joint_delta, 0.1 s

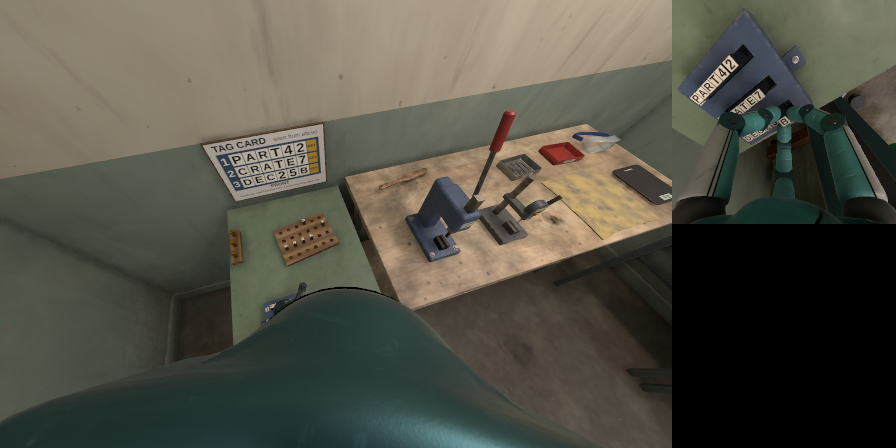R joints -54 -30 129 -4 -59 -171, 198 156 58, -2 2 -100, -69 -72 0, 10, tips 0 -14 152, 11 6 152, -12 7 152. Torso joints 813. Base. Camera 99 9 844, 53 7 -84, 12 -99 0

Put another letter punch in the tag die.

R494502486499510497490t500506498i494497497m508495496 B500500500
